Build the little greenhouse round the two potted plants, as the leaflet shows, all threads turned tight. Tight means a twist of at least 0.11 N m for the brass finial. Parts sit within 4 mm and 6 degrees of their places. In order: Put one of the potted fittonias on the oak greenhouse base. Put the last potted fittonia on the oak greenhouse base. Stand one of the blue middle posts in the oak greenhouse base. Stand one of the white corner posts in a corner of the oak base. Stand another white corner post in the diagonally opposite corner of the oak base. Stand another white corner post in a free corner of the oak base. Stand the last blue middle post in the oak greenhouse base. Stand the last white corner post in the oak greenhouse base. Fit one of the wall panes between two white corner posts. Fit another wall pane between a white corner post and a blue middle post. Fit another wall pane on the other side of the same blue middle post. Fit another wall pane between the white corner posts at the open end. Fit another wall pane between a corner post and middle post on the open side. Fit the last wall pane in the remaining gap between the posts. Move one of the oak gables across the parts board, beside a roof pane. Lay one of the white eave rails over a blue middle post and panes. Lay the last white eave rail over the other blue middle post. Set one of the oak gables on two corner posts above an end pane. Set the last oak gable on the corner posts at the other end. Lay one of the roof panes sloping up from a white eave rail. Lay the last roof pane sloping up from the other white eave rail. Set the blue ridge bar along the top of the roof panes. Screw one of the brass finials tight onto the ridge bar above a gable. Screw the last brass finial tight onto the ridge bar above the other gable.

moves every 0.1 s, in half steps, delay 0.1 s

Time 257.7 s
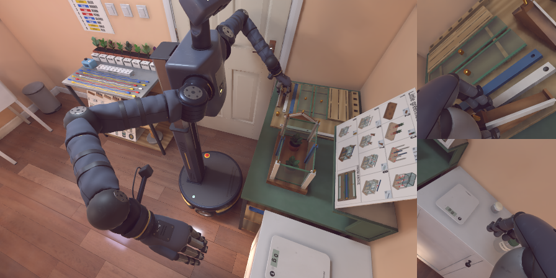C552 R472640276500600500596500473096t515488623i521606624m504606625r487607622l472604602e404598345 L604716501500600500407500537015t515469624i524439625m506439625r490460565l479460559e539623562

L500484500t501487496m500508497r500500497l501499498
L500482500l501499498
L500482500m500507497r500500497l501499498
Ll500500498
L500496500r500499497l500500498
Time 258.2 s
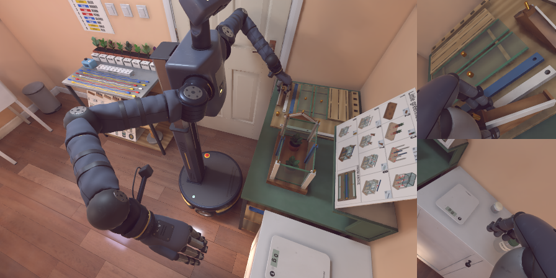C552 R472640276500600500596500473096t515488623i521606624m504606625r487607622l472604602e404598345 L604713501500600500407500537013t515468624i524440626m506440625r490460560l479459555e538622563

hold
Lr500499498l500499498
L502498499
L513490494
L530478486r500499499
L549466475e529506489
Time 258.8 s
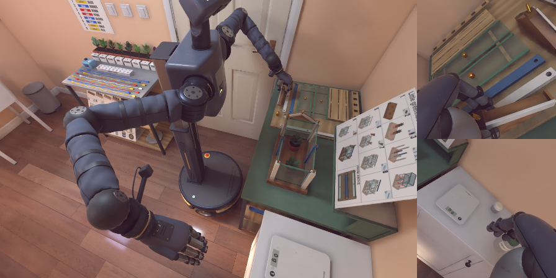C552 R472640277500600500596500473096t515488623i521606624m504606625r487607622l472604602e404598345 L605712501500600500407500537013t515468624i524440626m506440625r490459557l478459551e538622563

L563456469e540504482
L572448464
L575448462
L578450459499500498500
L579454461
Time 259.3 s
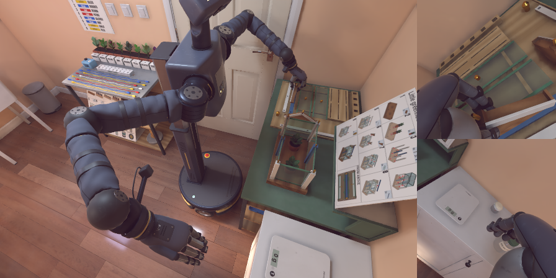C552 R472640276500600500596500473096t515488623i521606624m504606625r487607622l472604602e404598345 L622700493500600500407500537013t515468624i524440626m506440625r490458556l478458551e548624558

L582462461
L586470457
L587484454
L590494455
L588506456499500498500e564508429
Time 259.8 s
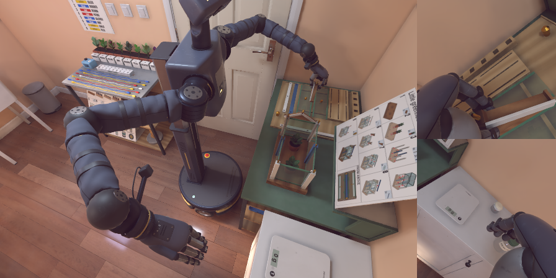C552 R472640277500600500596500473096t515488623i521606624m504606625r487607622l472604602e404598345 L644691481500600499407500538013t515468624i524440626m506440625r490458556l478458551e565627545

L586514457
L585522458
L582532458
L572544464
L556554474
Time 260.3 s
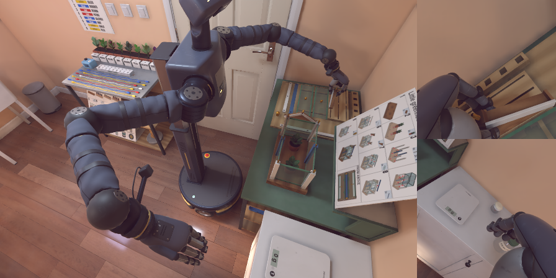C552 R472640277500600500596500473096t515488623i521606624m504606625r487607622l472604602e404599345 L667696469500600499407500538013t515468624i524440626m506440625r490458556l478458551e580631523

L531552487
L510542497
L501524504
hold
hold
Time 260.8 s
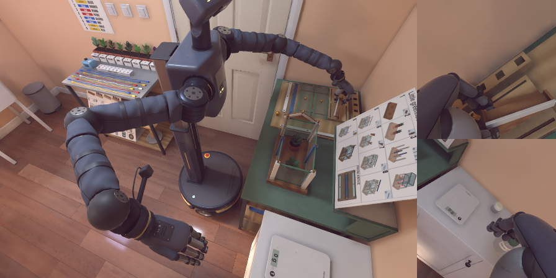C552 R472640276500600500596500473096t515488623i521606624m504606625r487607622l472604602e404599345 L675707465500600499407500538013t515468624i524440626m506440625r490458556l478458551e584638510

hold
L500510500
L500520500497500500500
L500526500
L498522501
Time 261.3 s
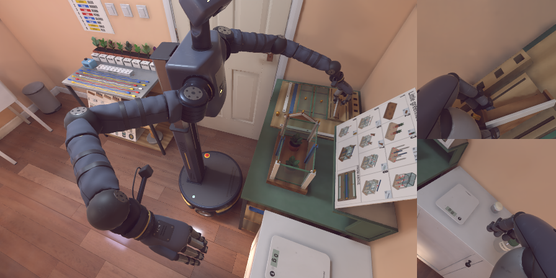C552 R472640276500600500596500473096t515488623i521606624m504606625r487607622l472604602e404599345 L675709465501600498407501538013t515468624i524440626m506440625r490458556l478458551e584639509

L499514498
hold
hold
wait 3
Lt501493499i499504499m500503499
Lt500501500i500501500m500501500
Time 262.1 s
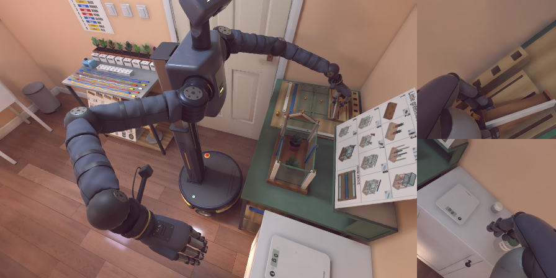C552 R472640276500600500596500473096t515488623i521606624m504606625r487607622l472604602e404599345 L675712465501600498407501537013t515468624i524440626m506440625r490458556l478458551e584641508

Lt500502500i500498500m500498500
Lt500503500i500497500m500497500
Lt500503500i500496500m500496500
Lt500507500i500490500m500491500r500501502l500501501
Lt500507500i500490500m500491500r500503503l500501504
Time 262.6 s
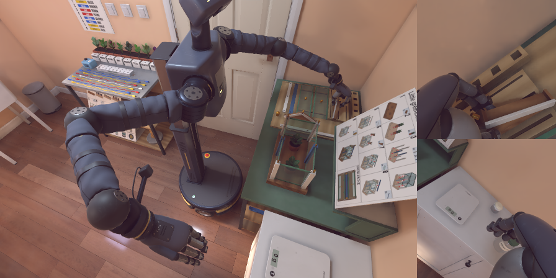C552 R472640276500600500596500473096t515488623i521606624m504606625r487607622l472604602e404599345 L675713465500600498407501537021t515472624i524436626m506436626r490458556l478458551e584641508

Lr500501506l500501503
Lr500501504l501501506
Lm500499500r500500503
Lr500500502
Lr500500502l500500502
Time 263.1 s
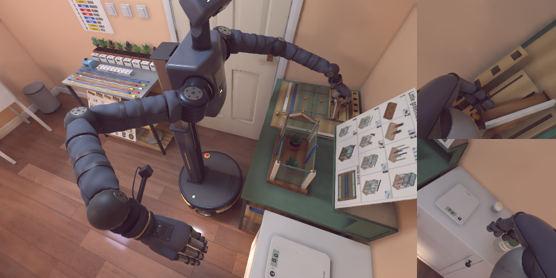C552 R472640276500600500596500473096t515488623i521606624m504606625r487607622l472604602e404599345 L675712465501600498407501537036t515479624i524427626m506428626r490460563l479460558e584641508

L500490500r500500502
L500472500r500500502
L501452502t500495500i500506500m500505500r500500502e503470516
L500434500e504460520
L485434510t500495500i500505499
L459446526t500496499i500504499m500502499
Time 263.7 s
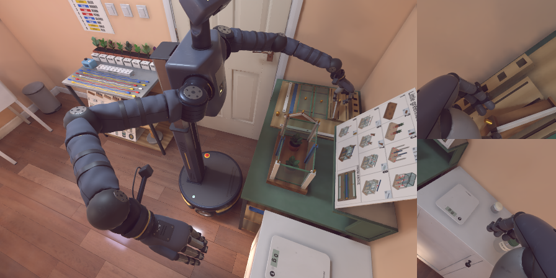C552 R472640276500600500596500473096t515488623i521606624m504606625r487607622l472604602e404598345 L675703465501600498407502537029t515475624i524431626m506432626r490460566l479460559e584636511

L438466544t500499500i500501500m500501500l500501500
L424488552
L417504556500502503500i500499500
L414512556
L414514553501500502500e442482574
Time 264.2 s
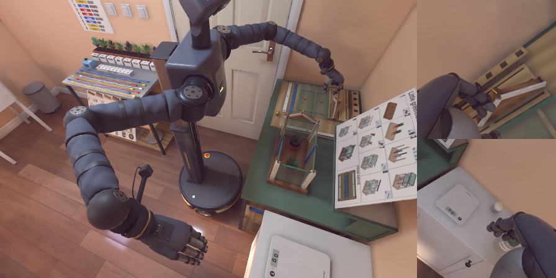C552 R472640277500600500596500473096t515488623i521606624m504606625r487607622l472604602e404598345 L661695475501600498407502537025t515473624i524434626m506433625r490460566l479461559e574630534

L414514553e441480567
L414516556501500502500
L415516557
L417518556
L417520553501500502500
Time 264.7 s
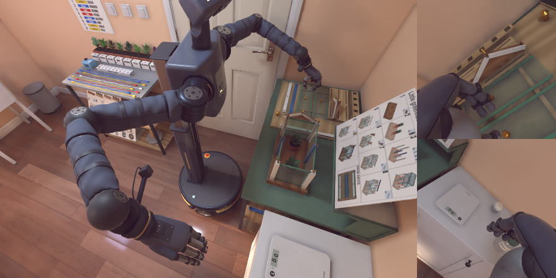C552 R472640276500600500596500473096t515488623i521606624m504606625r487607622l472604602e404599345 L636699491501600499407501538025t515473624i524433625m506433626r490460566l478461559e557626552

L420526551
L429536546
L448544535
L474544516
L494532505
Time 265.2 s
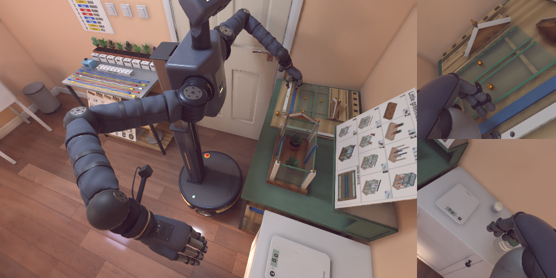C552 R472640277500600500596500473096t515488623i521606624m504606625r487607622l472604602e404599345 L617707504500600500407501538025t515473624i524433625m506433626r490460566l478461559e541623561

L500516500
hold
hold
L500498500
hold
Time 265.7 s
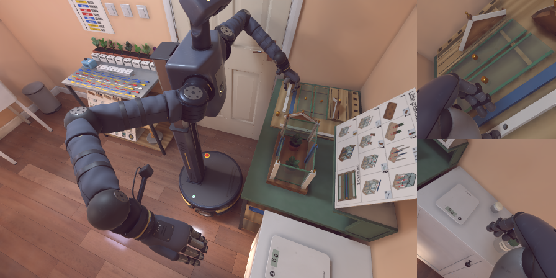C552 R472640276500600500596500473096t515488623i521606624m504606625r487607622l472604602e404599345 L616712505500600500407500538025t515473624i524433625m506433626r490460566l478461559e542623561

L502502499
L500514500
L500528500
L499540498
L499548498
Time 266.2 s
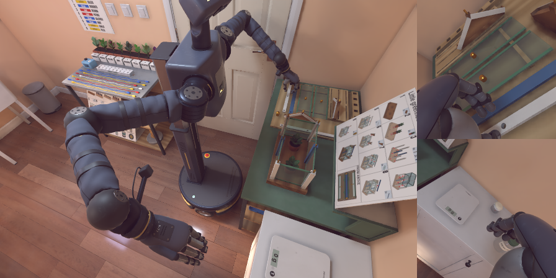C552 R472640276500600500596500473096t515488623i521606624m504606625r487607622l472604602e404599345 L616715504500600500407500537025t515473624i524433625m506433626r490460566l478461559e543625560

L500544500502500499500
L500532500
L500516500
Lm500499500
hold
